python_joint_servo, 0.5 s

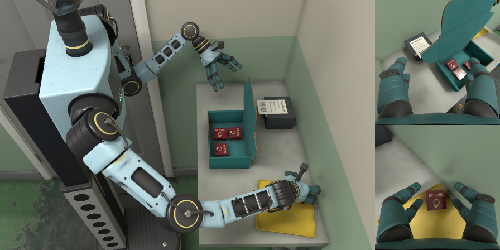R joints 42 39 -54 60 82 -30 48, 662 -263 77, 63 37 -68, 59 -80 11, 62, tips 19 -39 131, 19 39 131, -19 39 131, -19 -39 131. L joints 6 -1 11 119 38 -92 45, 506 167 217, 53 -56 -64, -72 -69 0, 112, tips 19 66 131, 19 -66 131, -19 -66 131, -19 66 131. Torso joints 845. Base. Camera 235 -720 1051, 7 63 -77, 98 -17 -5
right.servo_j([0.731, 0.678, -0.935, 1.048, 1.438, -0.530, 0.837])
right.gripper.move(0.062)
right.move_thumb(0.019, -0.039, 0.131)
right.move_index(0.019, 0.039, 0.131)
right.move_middle(-0.019, 0.039, 0.131)
right.move_ring(-0.019, -0.039, 0.131)
left.servo_j([0.102, -0.020, 0.188, 2.069, 0.667, -1.601, 0.788])
left.gripper.move(0.112)
left.move_thumb(0.019, 0.066, 0.131)
left.move_index(0.019, -0.066, 0.131)
left.move_middle(-0.019, -0.066, 0.131)
left.move_ring(-0.019, 0.066, 0.131)
torso.move(0.845)
base.move(0.000, 0.000, 0.000)

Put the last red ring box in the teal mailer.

right.servo_j([0.740, 0.590, -0.916, 0.911, 1.490, -0.519, 0.717])
right.move_thumb(0.019, -0.040, 0.131)
left.servo_j([0.103, -0.020, 0.188, 2.068, 0.667, -1.601, 0.789])
